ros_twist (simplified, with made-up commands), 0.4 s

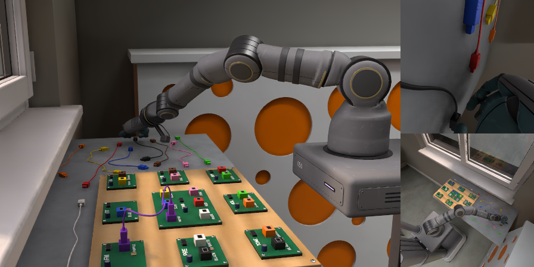R 549 -490 814, -8 -81 -59, 100 -9 -1, 11, tips 14 22 90, 15 57 91, 5 36 62. Base. Camera 572 908 1133, -16 -96 -22, -99 17 -1

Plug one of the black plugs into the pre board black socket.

twist: {linear: {x: -0.001, y: -0.019, z: -0.022}, angular: {x: 0.00, y: -0.02, z: 0.00}}
gripper: {position: 0.012}
thumb: {thumb_x: 0.000, thumb_y: 0.000, thumb_z: 0.000}
index: {index_x: 0.000, index_y: 0.000, index_z: 0.000}
middle: {middle_x: 0.000, middle_y: 0.000, middle_z: 0.000}
cmd_vel: {linear: {x: 0.000, y: 0.000}, angular: {z: 0.000}}
